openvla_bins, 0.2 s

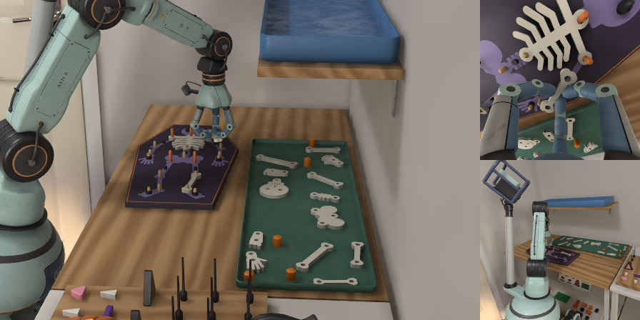R -67 -61 1958, 0 92 39, 89 -18 42, 10, tips 0 -16 132, 10 6 132, -9 6 132. Base. Camera 745, 1 -92 -38

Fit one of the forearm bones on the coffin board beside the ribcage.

90 133 124 128 159 141 14 128 128 128 128 128 128 128 128 128 128 128 128
